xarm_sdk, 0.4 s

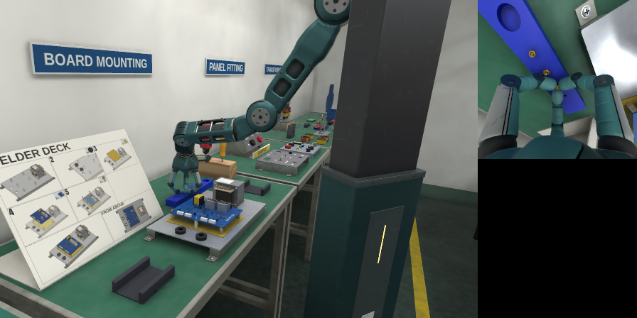R 433 274 821, 0 0 -100, -92 38 0, 6, tips 0 -11 136, 10 6 136, -10 6 136. Base. Camera -623 646 1270, 84 -47 -27, -47 -88 6
arm.set_servo_cartesian([432.8, 274.0, 820.9, 179.9, 0.0, -112.6])
arm.set_gripper_position(33)
arm.move_thumb(0.0, -11.0, 135.8)
arm.move_index(9.9, 5.7, 135.5)
arm.move_middle(-9.6, 5.5, 135.6)
base.move(0.0, 0.0, 0.0)

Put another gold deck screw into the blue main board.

arm.set_servo_cartesian([431.1, 273.8, 842.9, 179.9, 0.0, -112.6])
arm.set_gripper_position(18)
arm.move_thumb(0.0, -10.3, 135.4)
arm.move_index(9.1, 5.1, 135.2)
arm.move_middle(-8.7, 4.9, 135.2)
